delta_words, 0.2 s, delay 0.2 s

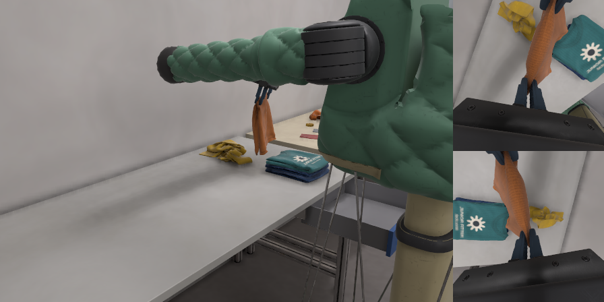R 173 342 1850, -31 95 2, -91 -30 29, 7. L 133 342 1725, -27 95 15, 91 30 -27, 7. Base. Camera 1473, 0 31 95, 100 0 0

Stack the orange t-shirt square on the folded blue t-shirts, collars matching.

R right 37 down 9 away 27 tipaway 3 cw 9 tipleft 8 close 2 L right 19 down 9 away 35 tipaway 3 cw 9 tipleft 8 close 1 B500500500
